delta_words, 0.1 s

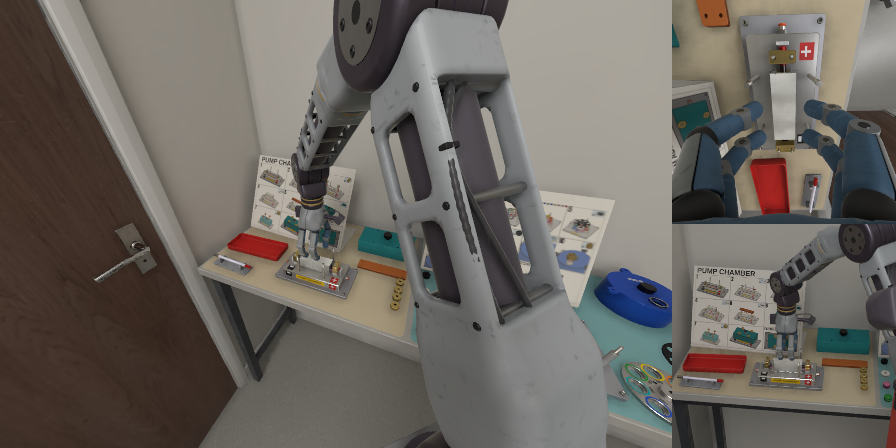R -61 433 533, 1 100 0, -37 1 -93, 42, tips 18 -29 146, 18 29 146, -18 28 147, -18 -29 147. Base. Head -18 33. Camera 541, 0 54 84, 100 0 0

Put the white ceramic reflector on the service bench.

R down 28 tipaway 0 close 1t500500500i500500501m500500500r500499500 B500500500 E501500
